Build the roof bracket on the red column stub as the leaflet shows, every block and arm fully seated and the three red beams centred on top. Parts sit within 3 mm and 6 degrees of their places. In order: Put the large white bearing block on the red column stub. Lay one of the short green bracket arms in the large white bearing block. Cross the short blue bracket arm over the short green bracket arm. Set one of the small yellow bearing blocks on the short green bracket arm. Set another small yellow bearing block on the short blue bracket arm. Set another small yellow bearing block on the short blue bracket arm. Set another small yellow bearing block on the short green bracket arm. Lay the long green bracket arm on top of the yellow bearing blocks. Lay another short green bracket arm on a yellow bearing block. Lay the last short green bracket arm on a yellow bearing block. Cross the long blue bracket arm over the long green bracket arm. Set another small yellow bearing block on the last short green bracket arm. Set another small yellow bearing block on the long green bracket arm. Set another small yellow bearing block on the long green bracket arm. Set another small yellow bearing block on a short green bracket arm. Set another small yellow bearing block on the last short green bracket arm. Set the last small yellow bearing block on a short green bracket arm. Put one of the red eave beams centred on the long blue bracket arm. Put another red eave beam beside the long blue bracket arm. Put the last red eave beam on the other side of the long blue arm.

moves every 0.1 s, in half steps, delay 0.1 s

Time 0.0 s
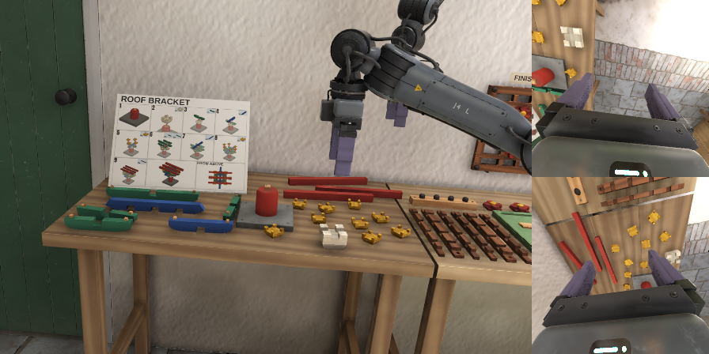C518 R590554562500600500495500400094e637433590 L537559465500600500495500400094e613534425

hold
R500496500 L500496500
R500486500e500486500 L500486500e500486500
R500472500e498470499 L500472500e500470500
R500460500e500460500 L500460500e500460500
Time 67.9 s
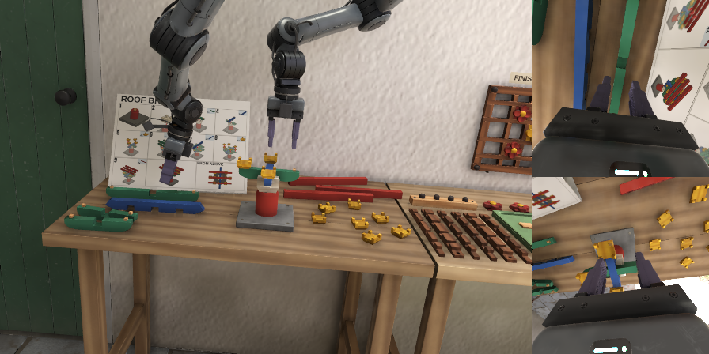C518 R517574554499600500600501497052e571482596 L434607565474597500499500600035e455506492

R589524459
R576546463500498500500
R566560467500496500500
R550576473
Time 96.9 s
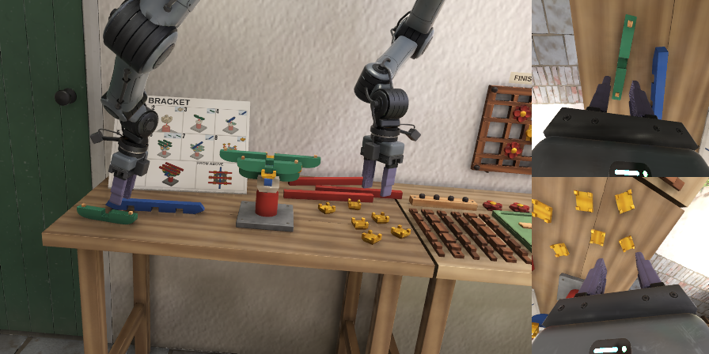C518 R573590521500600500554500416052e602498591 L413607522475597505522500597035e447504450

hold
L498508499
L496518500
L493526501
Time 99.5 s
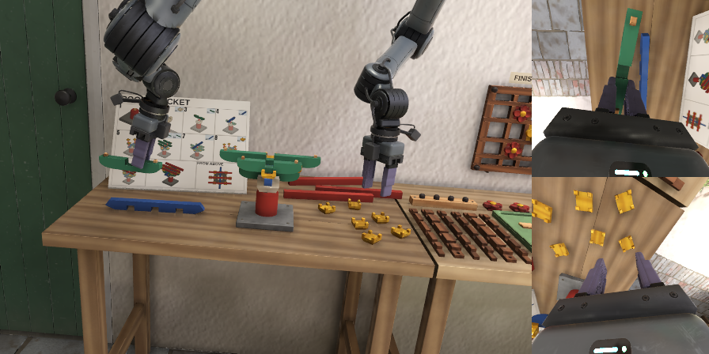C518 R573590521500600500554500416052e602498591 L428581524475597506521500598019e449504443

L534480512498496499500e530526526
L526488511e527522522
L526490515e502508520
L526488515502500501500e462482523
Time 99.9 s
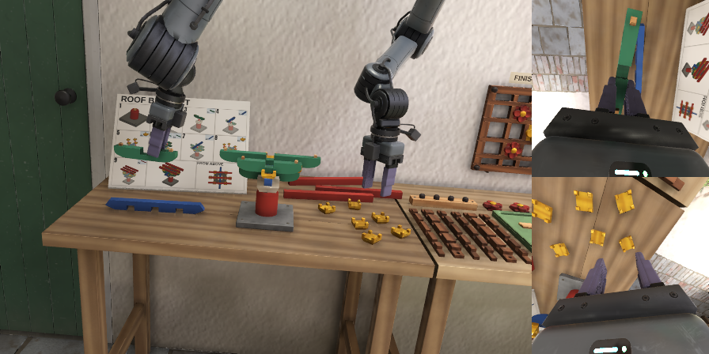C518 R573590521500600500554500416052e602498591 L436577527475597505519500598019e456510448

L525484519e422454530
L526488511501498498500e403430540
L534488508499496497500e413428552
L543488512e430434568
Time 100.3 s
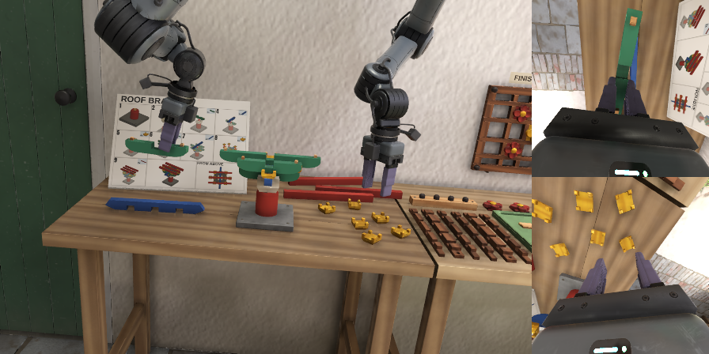C518 R573590521500600500554500416052e602498591 L441574530474596505518499598019e442501455

L549486518498498499500e444436581
L552484520498496499500e457438592
L563484525499496497500e470438609
L573482528499496497500e486440622
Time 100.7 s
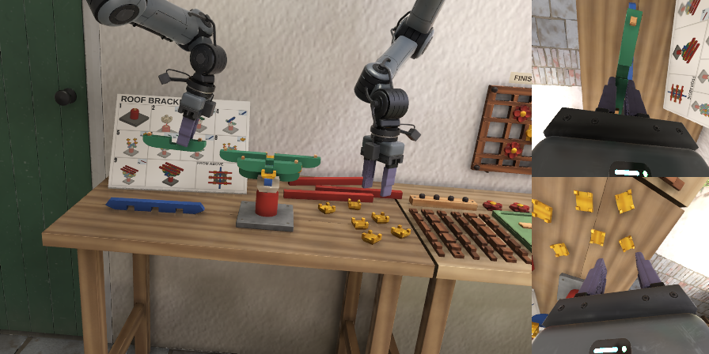C518 R573590521500600500554500416052e602498591 L453570534474596504516500599019e429487472

L581482534498496499500e508446631
L588486537498496499500e530452636
L595492538500494500500e549462631
L595496538500494500500e564468622
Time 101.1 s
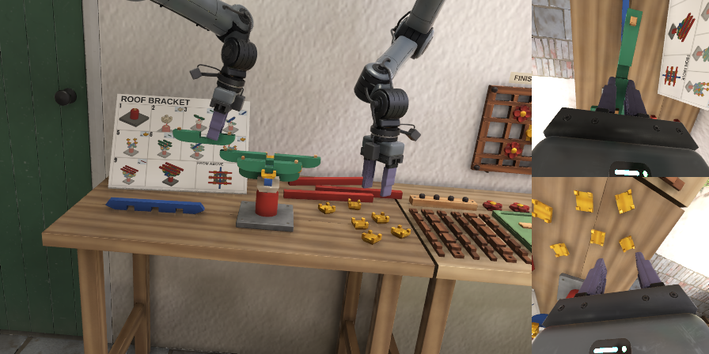C518 R573590521500600500554500416052e602498591 L471567541474597503512500599019e431475500

L594500540498496499500e575470612
L594504540498496499500e585470603
L595506538500496500500e592466595
L593508537500496500500e600466583
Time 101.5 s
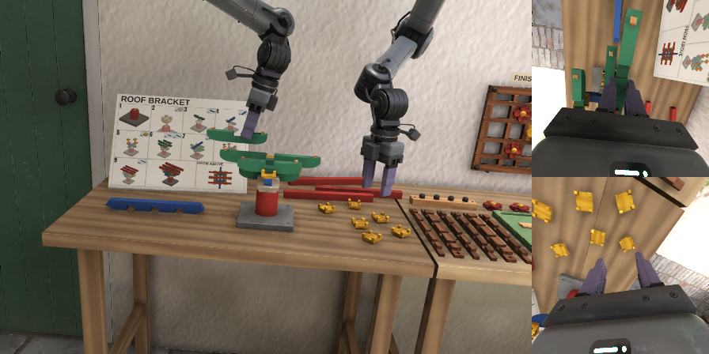C518 R573590521500600500554500416052e602498591 L493568550474597502509501600019e447468525

L583510535500496500500e596470566
L574514531501496498500e585484546
L555520523
L536524513500498500500
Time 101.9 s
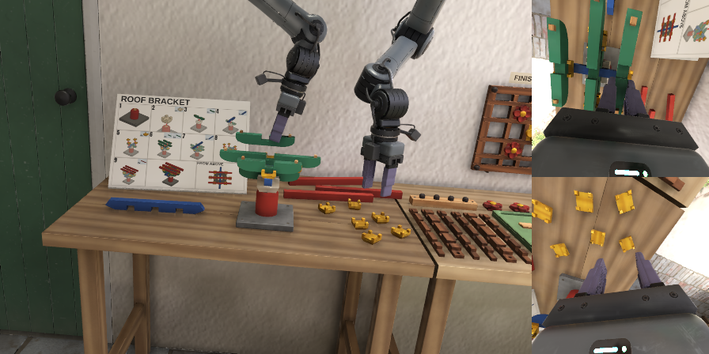C518 R573590521500600500554500416052e602498591 L510570557474597501506500600019e468462540

L517522505
L506518502
hold
L500504500
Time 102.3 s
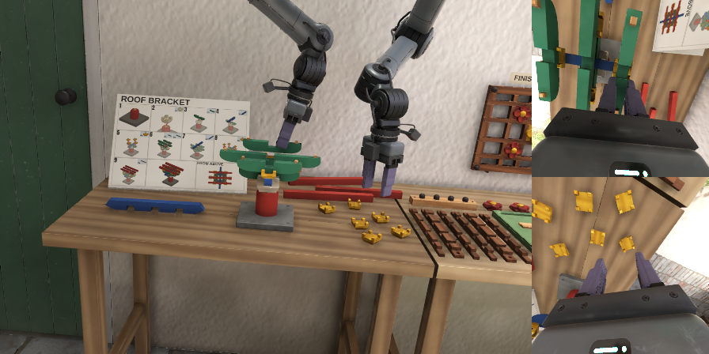C518 R573590521500600500554500416052e602498591 L514575558474597501505501600019e475466541

hold
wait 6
L497500501
L497502503
L497506501
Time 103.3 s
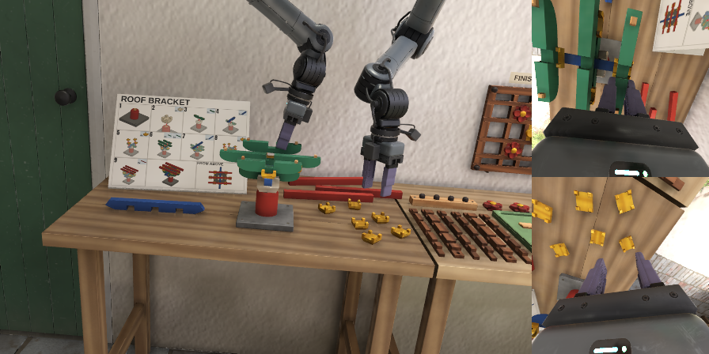C518 R573590521500600500554500416052e602498591 L514575558474597501505500600019e474466541

L500508500
L500510500
L500510500
L500510500
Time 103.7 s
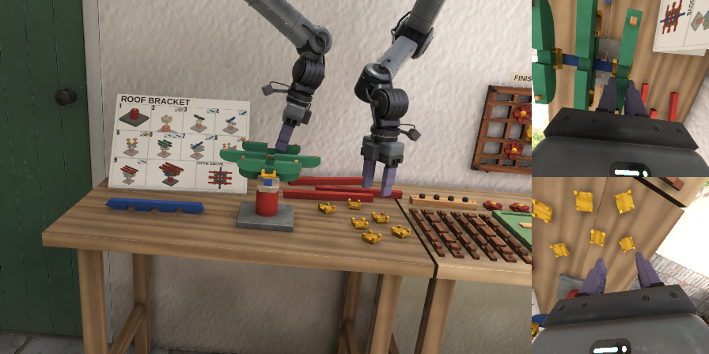C518 R573590521500600500554500416052e602498591 L513577558474597501505500600019e475467541

L500510500
hold
hold
hold
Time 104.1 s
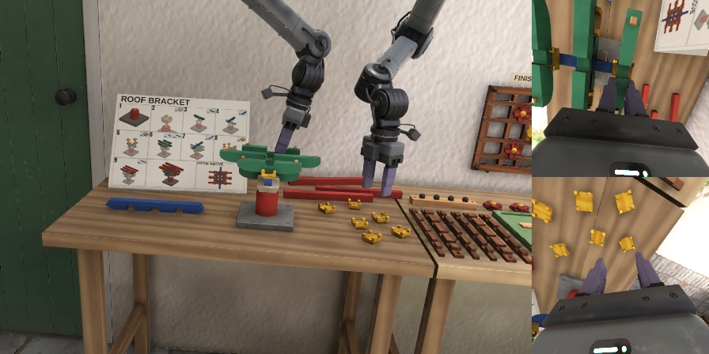C518 R573590521500600500554500416052e602498591 L513579558474597501505500600019e475468540

L500500500
L500500500500500500516
hold
hold
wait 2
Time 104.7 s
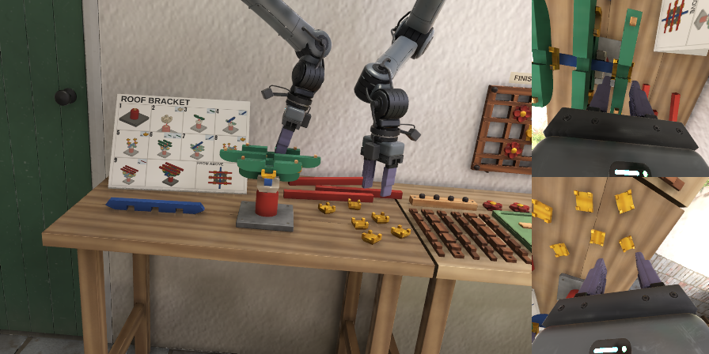C518 R573590521500600500554500416052e602498591 L513579558474597501505500600035e475468540

hold
L500488500
L496474498501500498500
L480466500500498494500
L459466500499498491500
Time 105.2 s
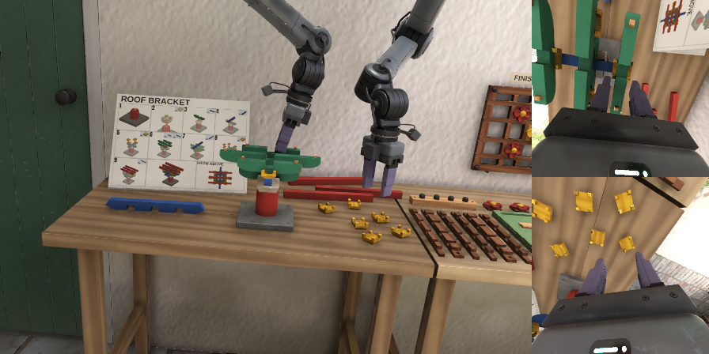C518 R573590521500600500554500416052e602498591 L513576558475597501505500600035e474467541

L431476499499498487500
L410490497500498485500e398466455
L400500499499498482500e398468444
L400506499500500480500
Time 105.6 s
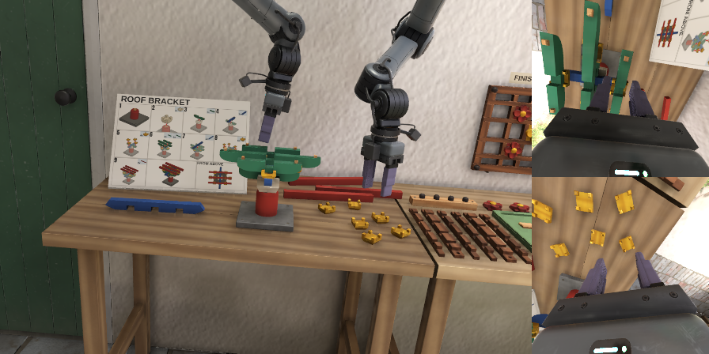C518 R573590521500600500554500416052e602498591 L499571558484599501503500600035e455460534

L399508497499500482500
L399508497499498482500
L400510499501498481500
L402514496501498483500e448506428
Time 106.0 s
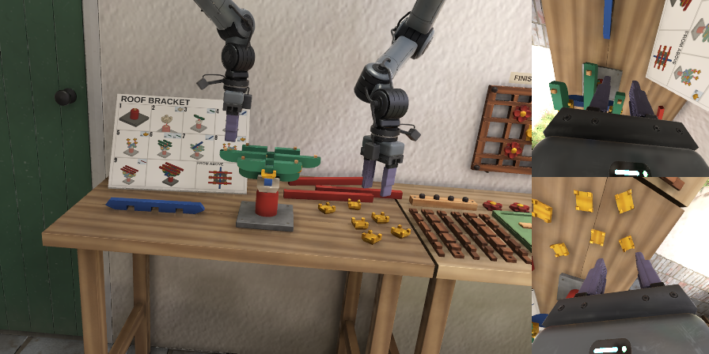C518 R573590521500600500554500416052e602498591 L476572558498600499503501600035e436456519

L404524490501498483500e460516435
L410536486501498483500
L416550478499498482500
L428560474500500480500
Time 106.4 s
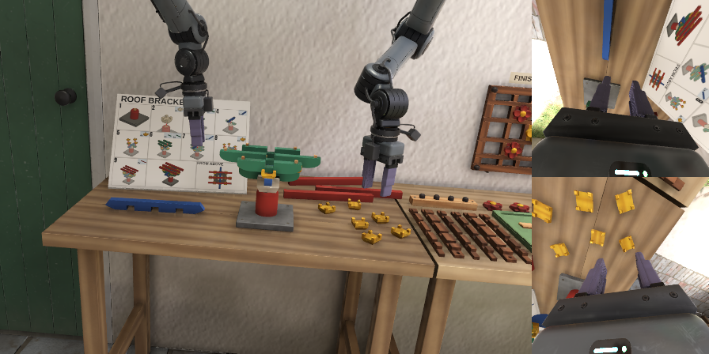C518 R573590521500600500554500416052e602498591 L455578556511599500501500600035e427458506

L440570468501498483500
L452576465503498484500
L460576466502498486500
L467570471499498487500
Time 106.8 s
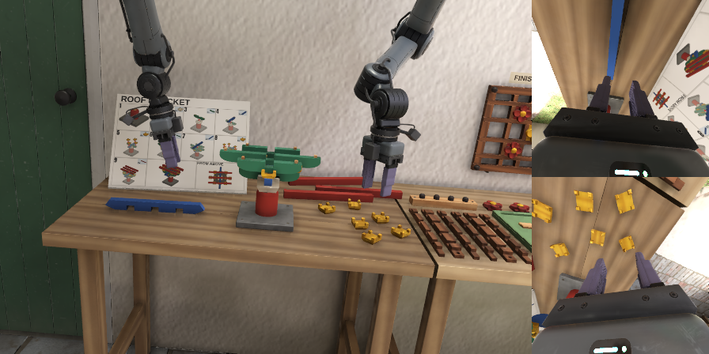C518 R573590521500600500554500416052e602498591 L441593550526597500500500600035e428468501

L482558481500500489500
L492546488501500492500
L499532493
L503520499
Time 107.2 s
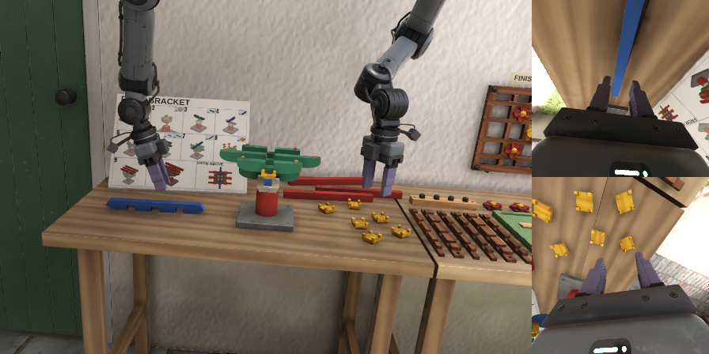C518 R573590521500600500554500416052e602498591 L436606545534594500500500600035e435480503

hold
L501502498
hold
L500500500
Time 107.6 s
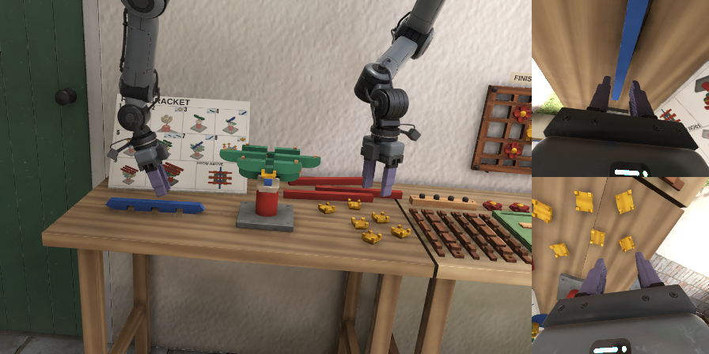C518 R573590521500600500554500416052e602498591 L436609545534594500500500600035e437482503

hold
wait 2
L504512500
L508524501
L514534502
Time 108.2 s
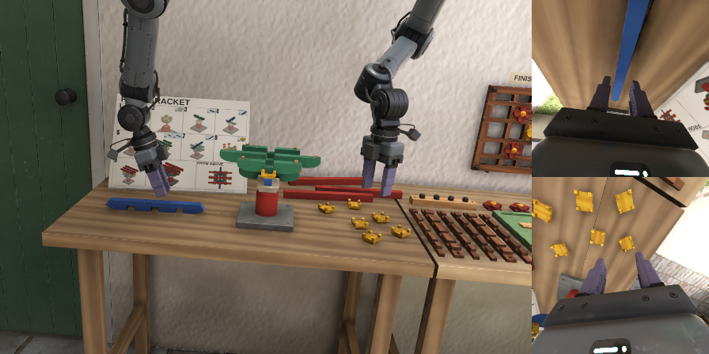C518 R573590521500600500554500416052e602498591 L437610545534594500499500600035e438483503

L513536501
L511530500
L506518500
L502508501
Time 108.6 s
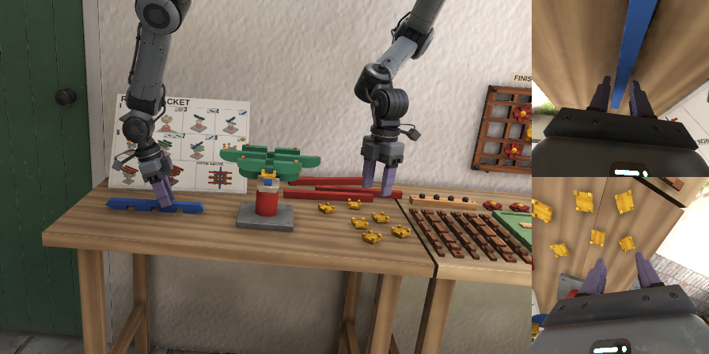C518 R573590521500600500554500416052e602498591 L440617545535594500500500600035e445490506

hold
L500500500
L500500500500500500465
hold
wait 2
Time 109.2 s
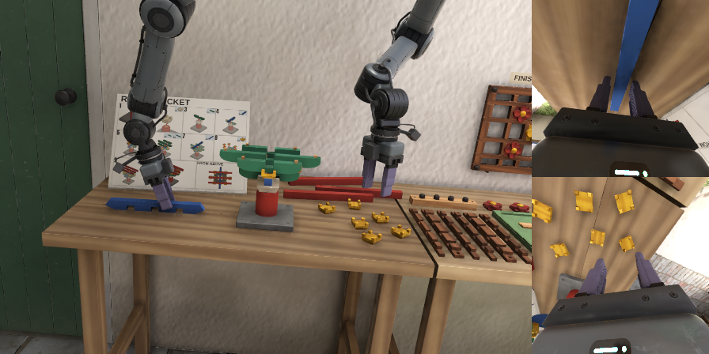C518 R573590521500600500554500416052e602498591 L440618545534594500500500600035e447491506

hold
hold
hold
hold
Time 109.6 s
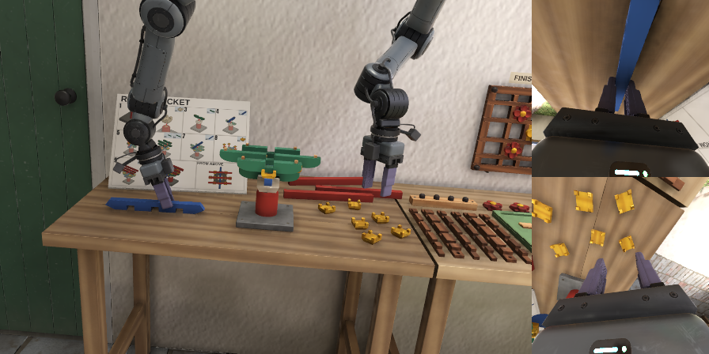C518 R573590521500600500554500416052e602498591 L440618545534594500500500600019e447491506

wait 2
L496488500
L489474500500496500500
L480452502500486500500
L478434500500476500500
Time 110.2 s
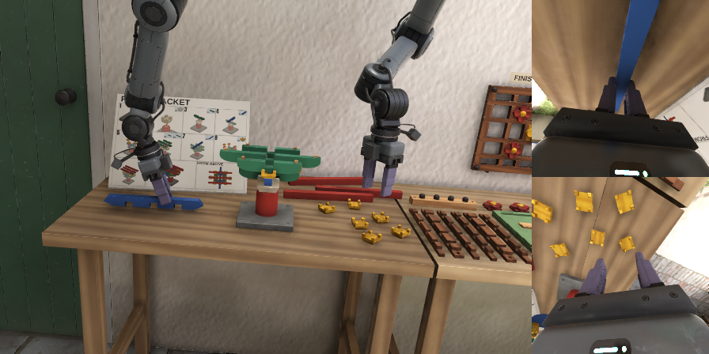C518 R573590521500600500554500416052e602498591 L438614545534594501497500600019e443488505

L480420502500470500500e427430447
L488414503500468500500e435430442
L504414506501466498500e446440438
L520416504499466497500
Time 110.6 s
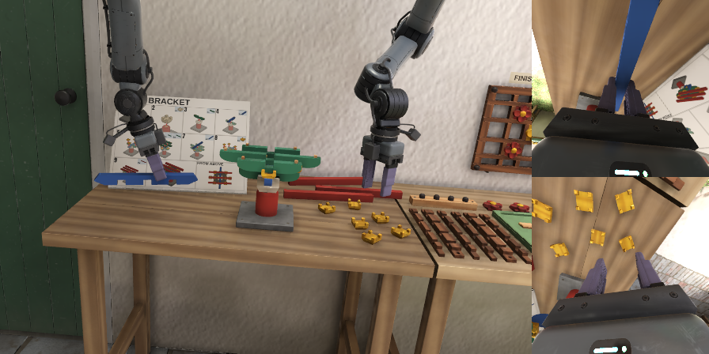C518 R573590521500600500554500416052e602498591 L435596546532594509473500596019e427474493

L539422506499466497500
L553432507500466500500
L564442507500466500500
L570450508501466498500
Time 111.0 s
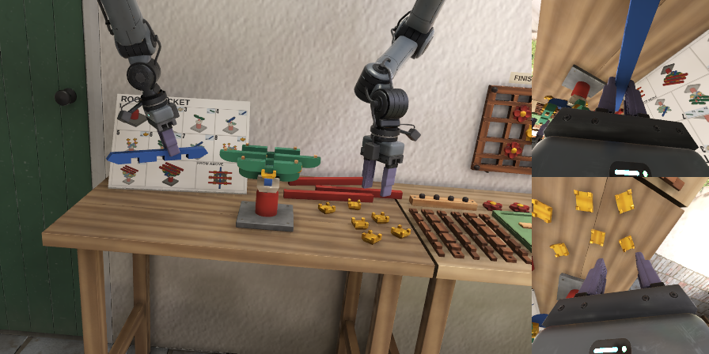C518 R573590521500600500554500416052e602498591 L444579547529594518448500586019e419465480

L575456508501464498500
L578460507500464500500e497496488
L579464507500466500500e499500502
L579466507501466498500
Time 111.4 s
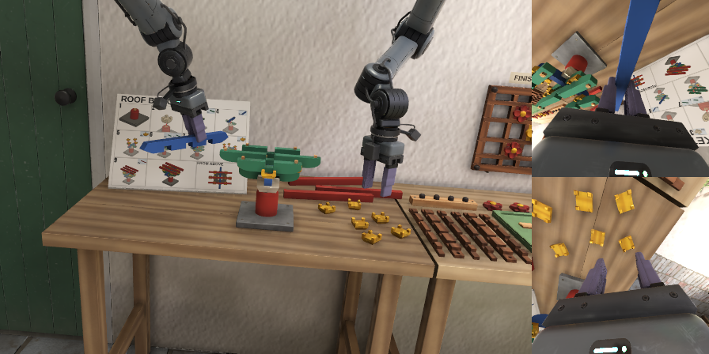C518 R573590521500600500554500416052e602498591 L461570548523594525427499568019e418463474

L584472507499466497500
L584476507498466499500
L583480509500464500500
L584486507500466500500e521528552
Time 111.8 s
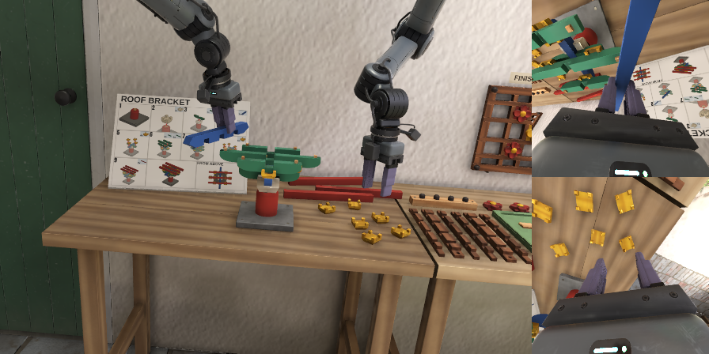C518 R573590521500600500554500416052e602498591 L479563550516594530411500546019e419466478

L585492505500466500500e530532563
L584496507500466500500
L580504505500466500500
L570514503500470500500
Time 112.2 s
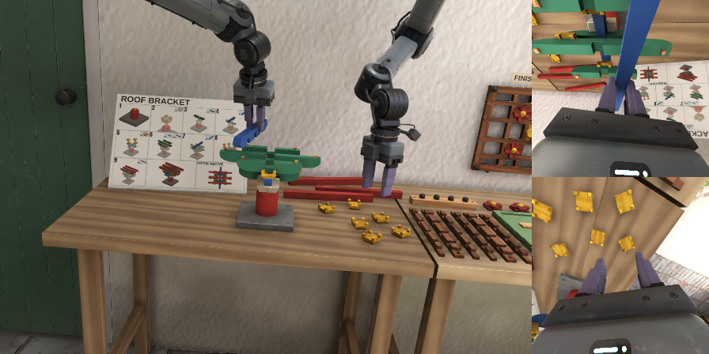C518 R573590521500600500554500416052e602498591 L498562551507594534402500521019e426474491

L549528503500476500500
L523536503500484500500
L506530500500492500500e513514505
L500518500
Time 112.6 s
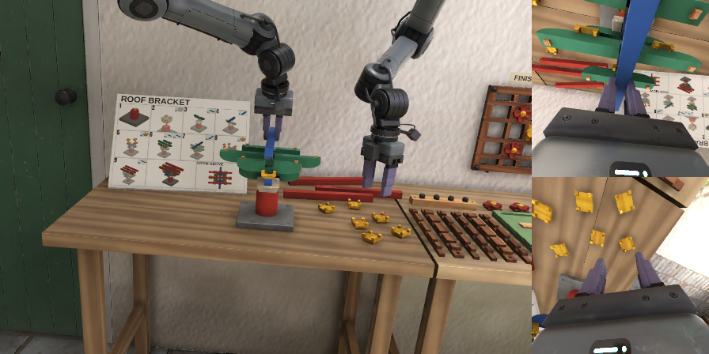C518 R573590521500600500554500416052e602498591 L507568551502594534400500506019e435484499

L500508500
hold
hold
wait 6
L500502500
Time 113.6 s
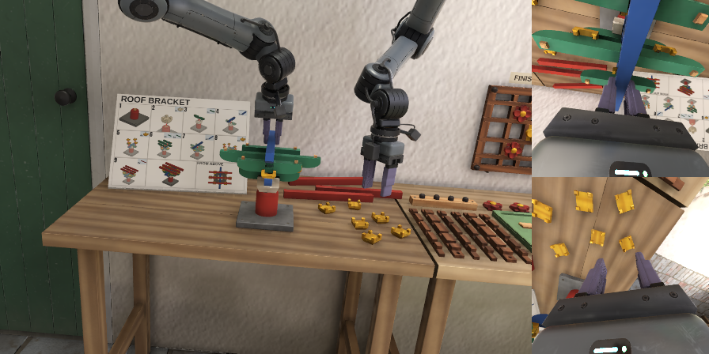C518 R573590521500600500554500416052e602498591 L507570551502594534400500505019e436484499

L500504500
L500506500
L500508500
L500510500
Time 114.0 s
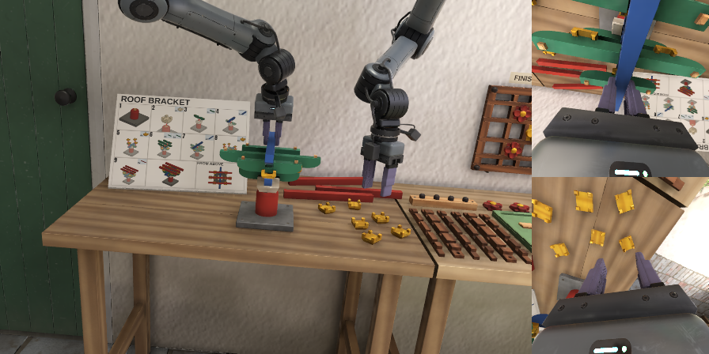C518 R573590521500600500554500416052e602498591 L507571551502594534400500505019e436485499

L500510500
L500510500
L500510500
L501510498
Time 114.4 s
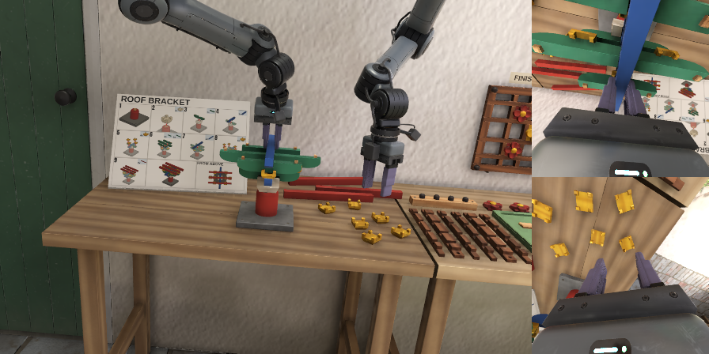C518 R573590521500600500554500416052e602498591 L507573552502594534400500505019e436485498

L500510500
L500510500
L500510500
L500510500
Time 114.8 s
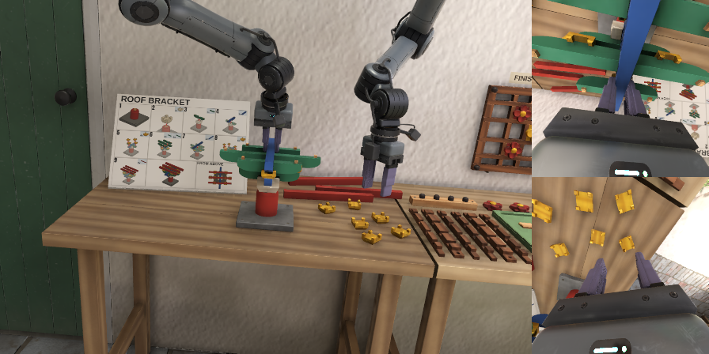C518 R573590521500600500554500416052e602498591 L507576551502594534400500505019e437486498

L500510500
L500510500
L498510499
L500508500
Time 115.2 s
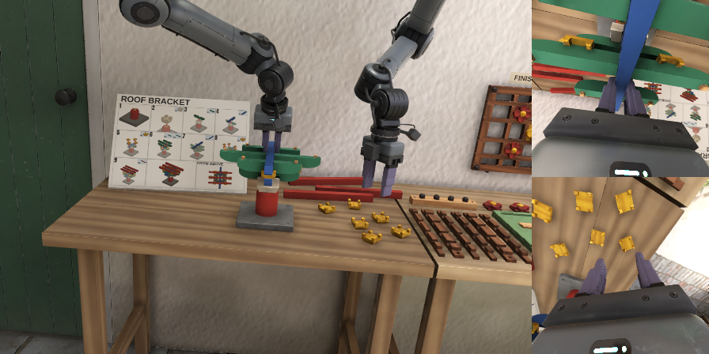C518 R573590521500600500554500416052e602498591 L507578551502594534400500505019e437487498

hold
L500500500
hold
hold
L500500500500500500512
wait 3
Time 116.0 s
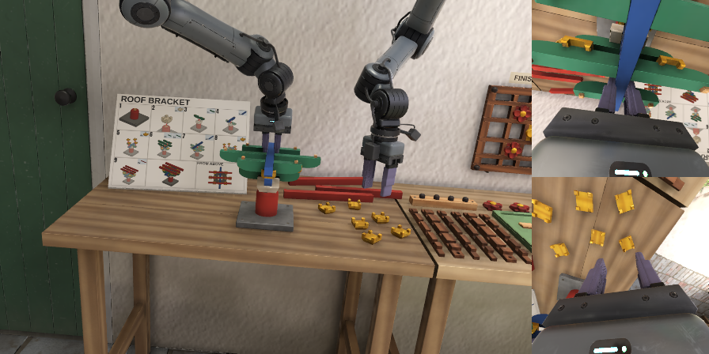C518 R573590521500600500554500416052e602498591 L507579551502594534400500505019e437487498

hold
hold
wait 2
R500504511500494500500 L500488500e498492506
R499508523500488500500 L499472497498498499500
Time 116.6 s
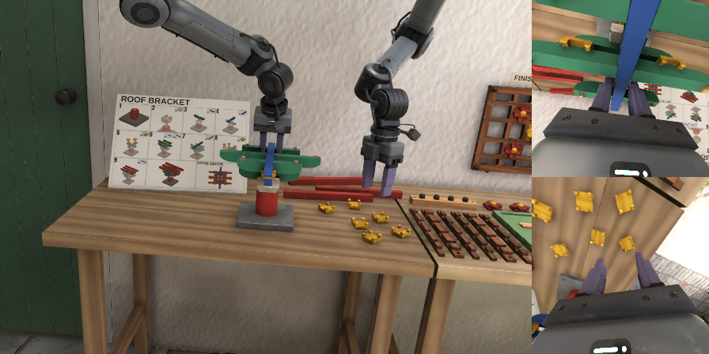C518 R573590521500600500554500416052e602498591 L507579551502594534400500505031e437487498

R497514542500480500500e514476523 L492460494496490500500
R501522555500472500500e536474524 L484454482493484501522
R501524564500468500500e545474521 L471460466491478501500
R499524565500468500500e545476517 L456472451489474500500
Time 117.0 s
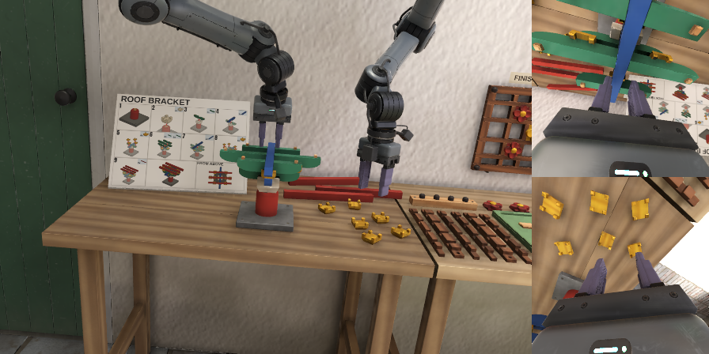C518 R573593530501600500566500425052e605493595 L505571549500595532400500499031e436486498

R496524566499468502500e537476516 L444488437487470499500
R498524566499466502500e529478512 L438502431486468496500
R500526567500466500500e524482510 L435510427486468496500
R499526565500466500500e513482510 L437514423484466496500
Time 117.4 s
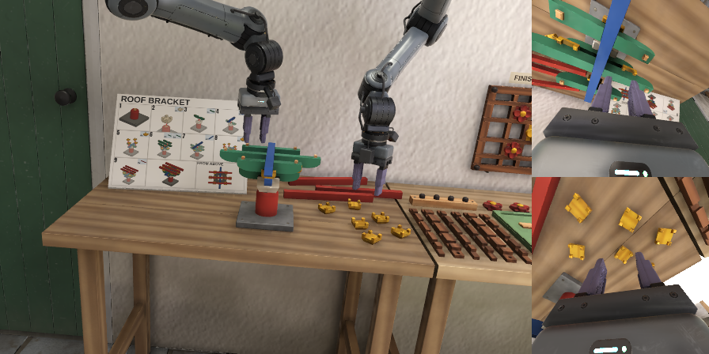C518 R573599544500600500583500444052e613488598 L493567537495597522403500476031e430483489

R499524565500466500500e515486506 L438518426487466495500
R501524565500466500500e513488505 L439522429487468495500
R502526562500468500500 L445530434487470495500
R500524563500470500500e500492506 L452538445490472494500
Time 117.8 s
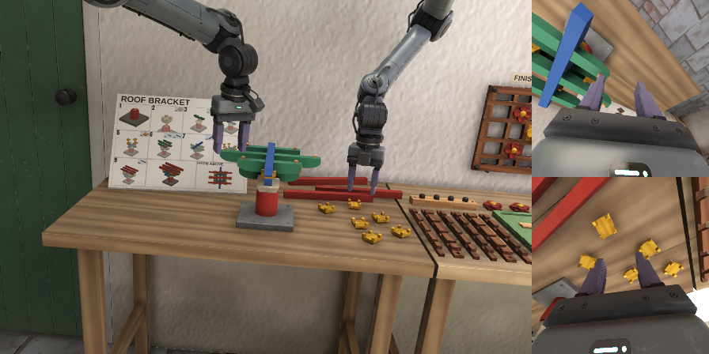C518 R573605559500600500594500467052e617485600 L479571520494599510412500452053e424478472

R498520551500474500500e506498500 L463548454490474494500
R500518537500480500500e504500500 L473556465492474492500
R501516522500488500500 L487556479494478493500
R499512508 L491548490495484496500
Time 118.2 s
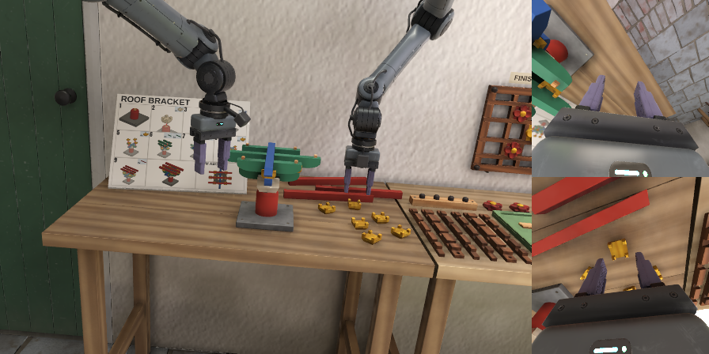C518 R573609570500600500599500487052e617484601 L471582510498600502424500435053e423477461

R500506500 L498534499
R501502498 L501520498
L500508500
L500502500
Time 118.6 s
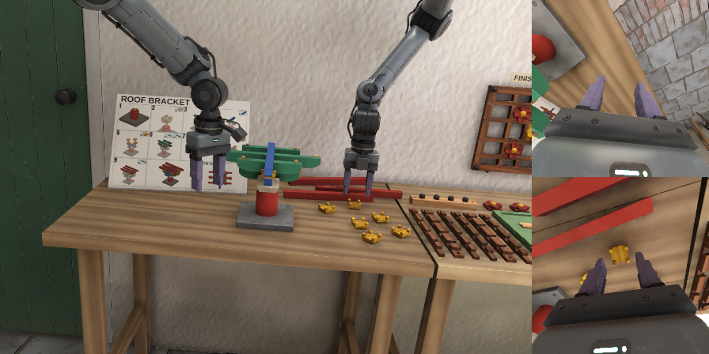C518 R573611571500600500599500489052e616485600 L469590508500600500429500429053e425480461

hold
hold
R499512502
R497526501502498501500
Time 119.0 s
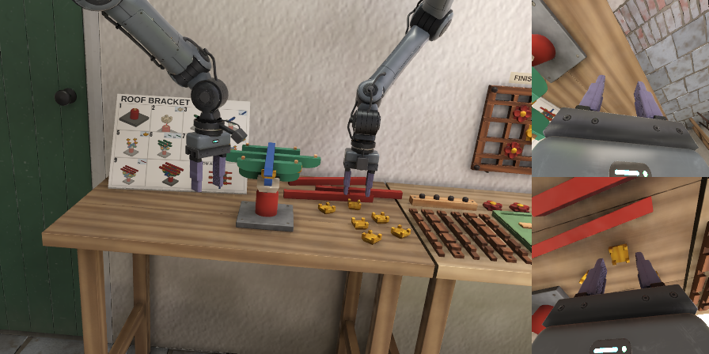C518 R573611571500600500599500489052e616485600 L469590508500600500429500430053e425480461

R498536499
R501540498500498500460
R500532500500500500460
R500522500500500500460
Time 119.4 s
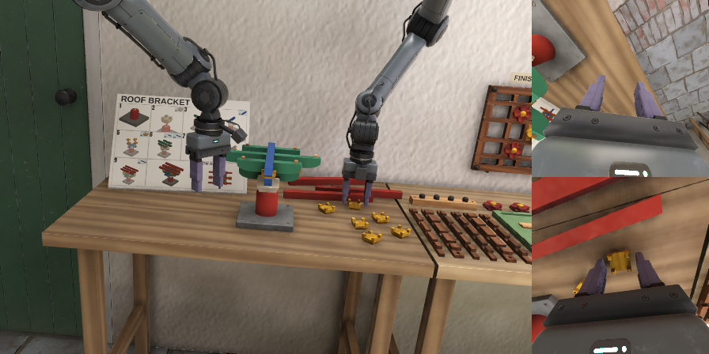C518 R573619571500600500599500490052e613489598 L469590508500600500429500430053e425480461

hold
R500502500500500500460
R499500502500500500464
hold
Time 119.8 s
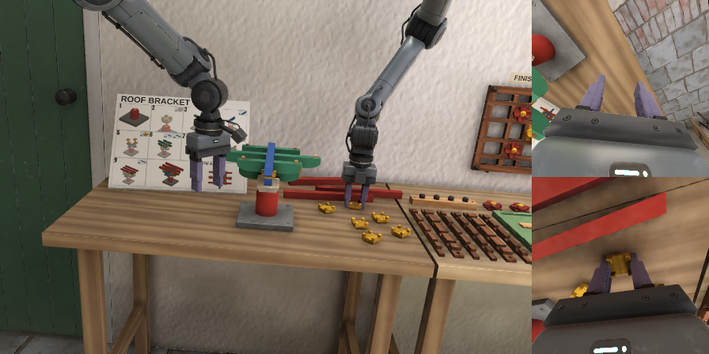C518 R573621571500600500599500490035e612491597 L469590508500600500429500430053e425480461

hold
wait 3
R500486500
R498470499
R496446498
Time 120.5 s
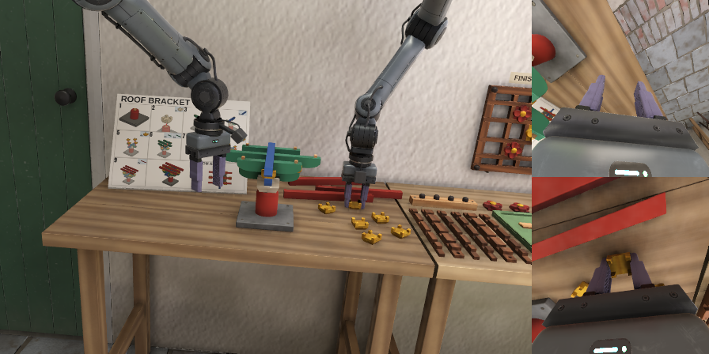C518 R573620571500600500599500490035e613490597 L469590508500600500429500430053e425480461

R489424495e515458526
R474412494500498500500
R461410490
R448414485498498499500 L500500500
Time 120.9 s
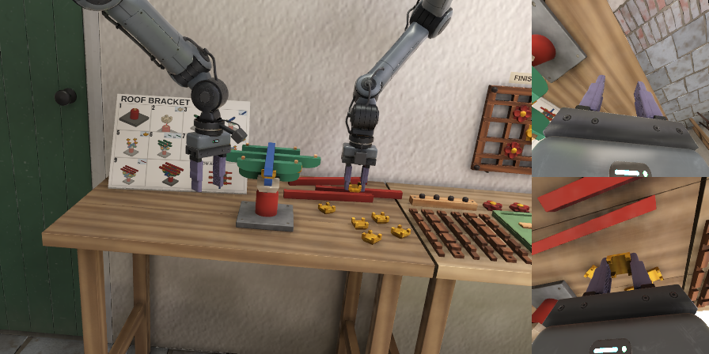C518 R570605571500600500600500490035e616482602 L470590508500600500429500430053e425480461

R434420481499496497500
R424426479e432488513
R419434475500498500500e422488511
R417438476500498500500
